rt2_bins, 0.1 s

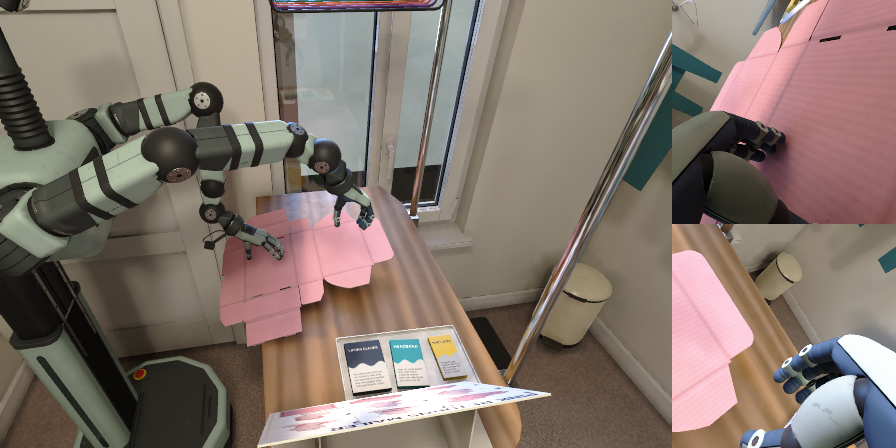R 676 -95 1106, -16 -3 -99, 97 15 -17, 45, tips 13 11 105, 17 68 105, 3 68 105, -11 68 102. L 464 77 877, 26 -1 -97, -89 38 -24, 81, tips 12 12 103, 18 -88 105, 3 -90 105, -11 -90 102. Base. Camera 491 -814 1661, 17 78 -60, 98 -20 1

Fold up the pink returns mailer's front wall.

0 130 128 128 128 128 128 114 128 128 128 128 128 128 128 128 128 128 128 128 127 128 129 127 112 128 0 128 128 128 128 128 128 128 128 128 128 128 128 128 128 128
